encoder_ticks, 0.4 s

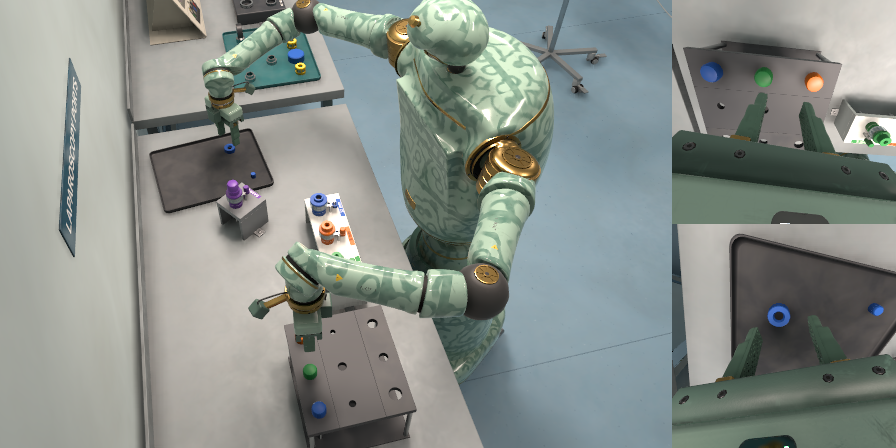R joints 92 60 -99 79 -116 87 -32, 532 -428 65, 0 2 -100, -43 90 1, 55. L joints 110 56 -95 87 134 -116 -124, 538 362 231, 0 0 -100, -23 -97 0, 40. Torso joints 284. Base. Camera 686 938 1254, -21 -61 -76, -94 33 0
3092,2728,925,2946,733,3042,1685,55,3300,2682,970,3033,3573,730,638,40,284,0,0,2048

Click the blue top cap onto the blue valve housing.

3083,2719,925,2919,735,3029,1666,55,3300,2682,969,3032,3574,730,638,40,284,0,0,2048
